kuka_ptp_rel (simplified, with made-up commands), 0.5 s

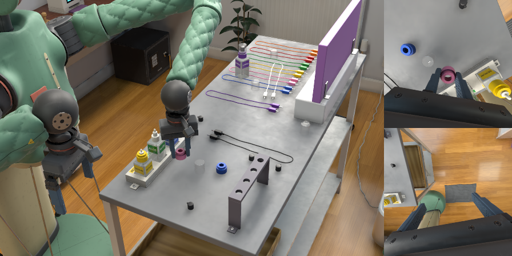R joints 110 82 -85 128 107 -107 49, 523 -444 287, 0 0 -100, 0 -100 0, 110. L joints 108 28 -110 121 98 -72 27, 602 -14 81, 0 0 -100, -88 -48 0, 34. Torso joints 570. Base. Camera 1051 -1091 998, -29 76 -58, 95 32 -4

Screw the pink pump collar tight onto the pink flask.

R: PTP_REL {A1 0.00, A2 0.02, A3 0.00, A4 -0.09, A5 0.01, A6 -0.02, A7 -0.10}
L: PTP_REL {A1 6.36, A2 6.36, A3 -1.80, A4 5.12, A5 3.74, A6 -0.28, A7 39.14}
L: GRIP(24.9)
